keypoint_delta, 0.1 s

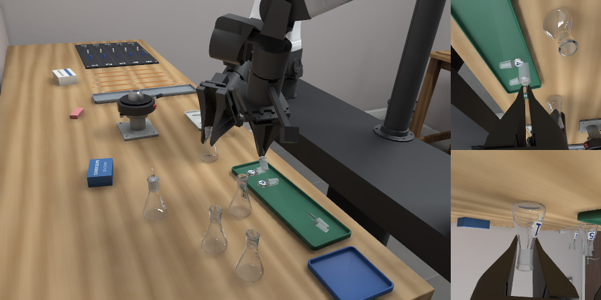R -20 370 737, -42 50 -76, 86 -3 -50, 20. L 80 319 602, -5 94 33, -96 4 -26, 5. Camera 417, 2 47 88, 100 -4 0

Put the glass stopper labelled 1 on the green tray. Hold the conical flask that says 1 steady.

R500500500504500498496500503 L515500497511508472502509470
